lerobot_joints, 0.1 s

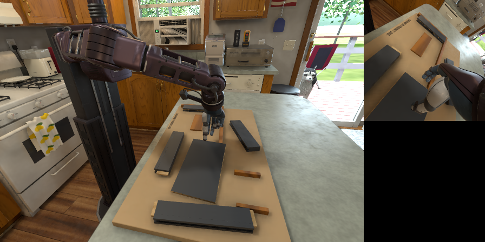R joints 95 22 -118 62 126 -61 -69, 566 -94 78, 4 -30 -95, -12 95 -30, 58, tips 13 4 104, 20 75 105, 5 75 105, -8 34 56, -18 33 50. Torso joints 769. Base. Camera 730 -560 400, -43 77 -48, 88 47 -3
{"j1.pos": 94.8, "j2.pos": 22.0, "j3.pos": -117.7, "j4.pos": 62.2, "j5.pos": 126.1, "j6.pos": -61.4, "j7.pos": -69.1, "grip.pos": 72, "thumb_x.pos": 12.6, "thumb_y.pos": 4.0, "thumb_z.pos": 104.3, "index_x.pos": 19.8, "index_y.pos": 74.9, "index_z.pos": 105.2, "middle_x.pos": 5.1, "middle_y.pos": 74.6, "middle_z.pos": 105.3, "ring_x.pos": -8.1, "ring_y.pos": 33.6, "ring_z.pos": 55.5, "little_x.pos": -17.9, "little_y.pos": 33.0, "little_z.pos": 50.1, "t1.pos": 768.8, "forward.pos": 0.0, "left.pos": 0.0, "turn_left.pos": 0.0}

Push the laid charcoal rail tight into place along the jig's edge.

{"j1.pos": 99.5, "j2.pos": 28.8, "j3.pos": -121.1, "j4.pos": 74.3, "j5.pos": 125.6, "j6.pos": -52.8, "j7.pos": -54.1, "grip.pos": 74, "thumb_x.pos": 12.7, "thumb_y.pos": 3.1, "thumb_z.pos": 104.3, "index_x.pos": 19.8, "index_y.pos": 75.4, "index_z.pos": 105.1, "middle_x.pos": 5.1, "middle_y.pos": 75.2, "middle_z.pos": 105.3, "ring_x.pos": -8.1, "ring_y.pos": 33.7, "ring_z.pos": 55.9, "little_x.pos": -17.4, "little_y.pos": 33.1, "little_z.pos": 49.6, "t1.pos": 767.9, "forward.pos": 0.0, "left.pos": 0.0, "turn_left.pos": 0.0}
